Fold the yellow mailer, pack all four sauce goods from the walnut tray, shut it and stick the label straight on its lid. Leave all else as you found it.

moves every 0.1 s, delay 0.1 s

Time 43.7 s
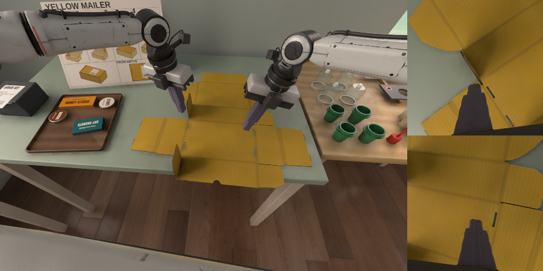C553 R536614346477597502597523491000e596532287 L482611361516598508582491443000e414531311 E508553

R532495516499501493500 L513504485506527492500e483509493
R530498515499501493500 L518506492506527492500e492513497
R529500515500501494500 L523509496506528492500e501514501
R529501515500501494500 L526509499506528491500
R529502514500500494500 L526509499506528492500
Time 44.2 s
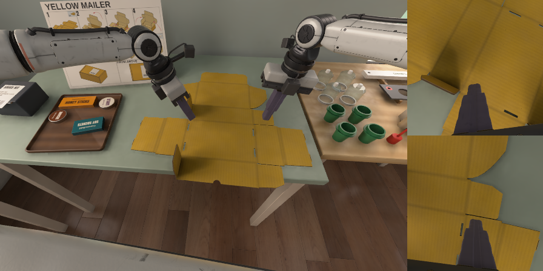C553 R553612355489599501599511489000e594530288 L492613356535593506540491409000e407536309 E508553

R528501514500500494500 L525509498506527492500
R527501514499501494500 L524509497506526492500
R523502512499501495500 L520511498506523493500
R516504509500500496500 L514513499505517495500
R509507505 L508516499503509497500
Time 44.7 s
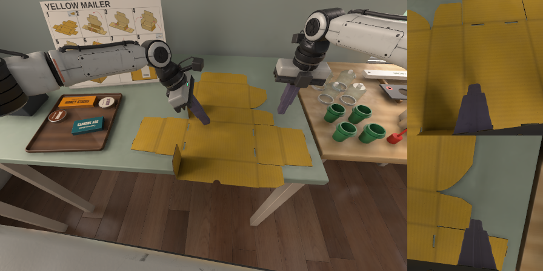C553 R567612361499600499599501488000e589532290 L504619354548587495494498400000e413546311 E508553

R503509501 L503516500
L500514500
hold
R500502502
hold
R500503501
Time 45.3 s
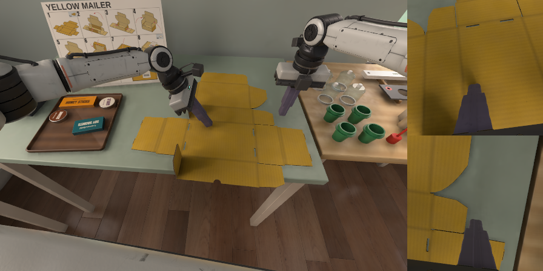C552 R568615362500600500599500489000e588534292 L505621355551586495489501401000e415550311 E508553

R500512501
R501520500
R499520500
R498516501
R494509502e494501503
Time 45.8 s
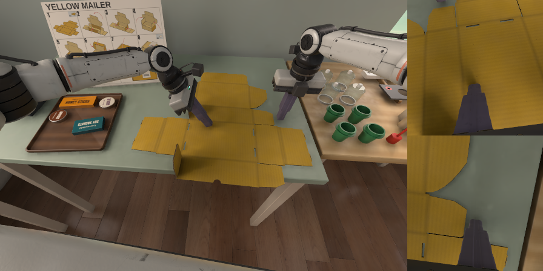C552 R568621362500600500599500489000e588537292 L505621355550586495489500401000e415550311 E508553

R491504503 Le503501501
R492501503
R497499502500501501500
R496494501501500506500
R495489502501500512500
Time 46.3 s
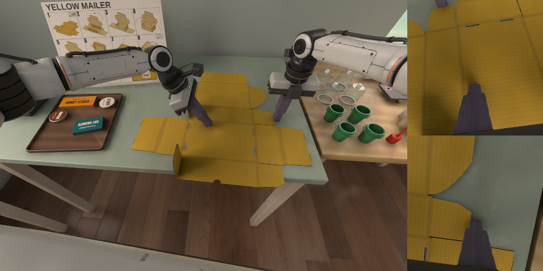C552 R566622363499600500599501488000e587537292 L505621355550586495489500401000e415549311 E508553

R494490501501500518500
R493494501502500523500
R490497502503500526500
R485496502503499525500
R478491503502499517500
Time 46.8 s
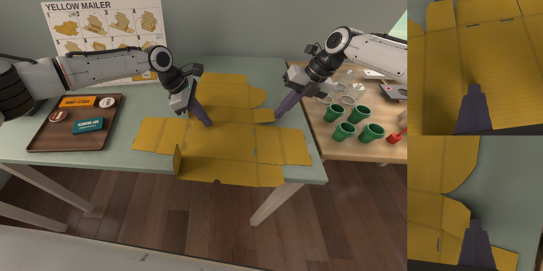C552 R564618363464593505592537488000e598543286 L505621355550586495489501401000e415549311 E508553

R470486504500499509500
R465486504499500498500e489486508
R471487505499500489500 L500514499
R470493505498500485500
R469502505498500485500
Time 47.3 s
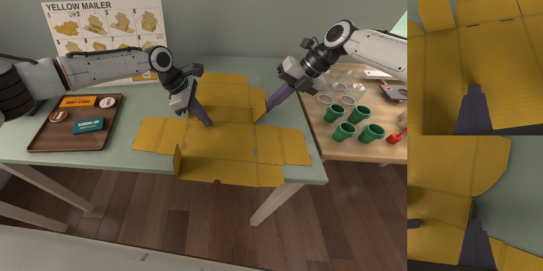C552 R551611364461592505591540489000e594539289 L505621355550586495489501401000e415549311 E508553

R471512504498500486500
R475520504498500487500
R482525504498500486500
R488524503498500486500
R494516502499500491500
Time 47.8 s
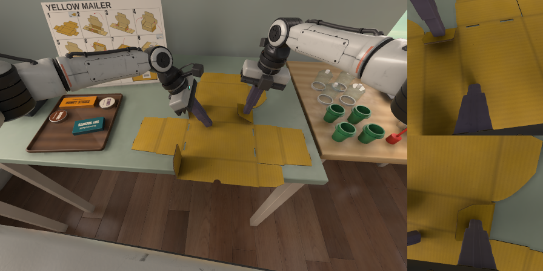C552 R537619366490599501599510488000e568540297 L505621355551586495489501401000e415549311 E508553

hold
hold
R513486501500500502500
R526471501
R539473500500500499500e530478494
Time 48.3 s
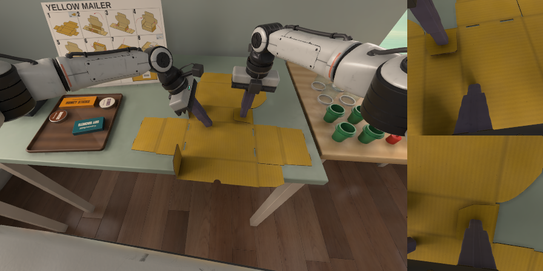C552 R537619366495600500599505488000e568539297 L505621355551586495489501401000e415549311 E508553

R543487494499499495500
R533498481499499495500
R519503468
R512505459e544485481
R510506450e544484476
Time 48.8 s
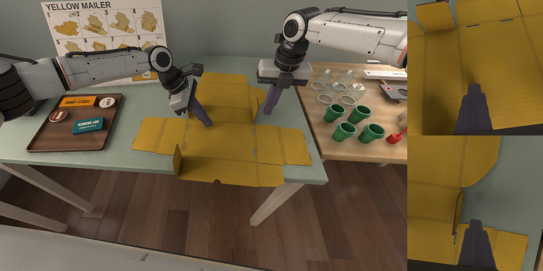C552 R555611355500600501599500489000e592527289 L505621355550586495489501401000e415549311 E508553

R510507441e545487471
R510507436e543490468
R510508434e539494467
R510510435e534497467
R509513441e528500470
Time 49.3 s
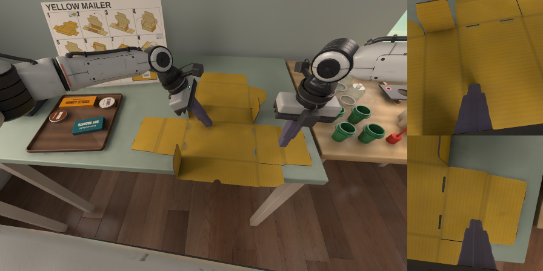C552 R560615322500600502599500489000e615522272 L505621355550586495489501401000e415549311 E508553

R505521463e513506486
R499527487
R494520500
R491508503
R490504503
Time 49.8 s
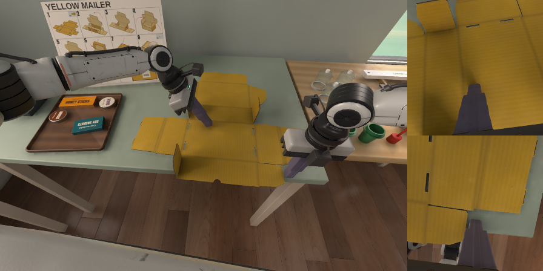C552 R561623309500600500599500489000e617525269 L505620355550586495489501401000e415549311 E508553

R491503503500500502500
R494498502501500506500
R495492502501500512500
R495490503502500518500
R494492503502500523500
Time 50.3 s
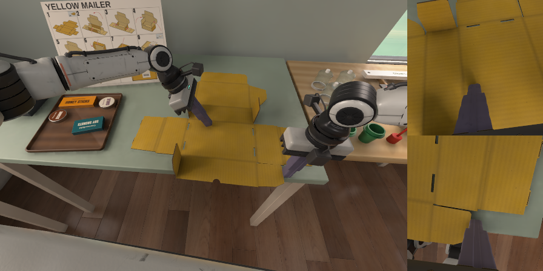C552 R559621309490599501599510489000e622527263 L505620355550586495489501401000e415549311 E508553

R491495503503500526500
R487495504503500526500
R481490506503500518500
R476484507502500509500e499496502
R470482508501500499500e489486521
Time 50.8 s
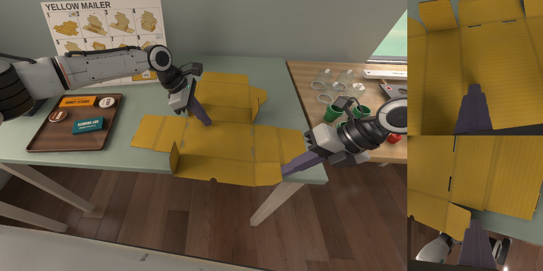C552 R555618309455589504589545490000e629534250 L504620356550586496489501401000e414549311 E508553

R470486506499500490500
R469492505498500486500
R469500505498500484500
R471510504498500485500
R474519504499500487500
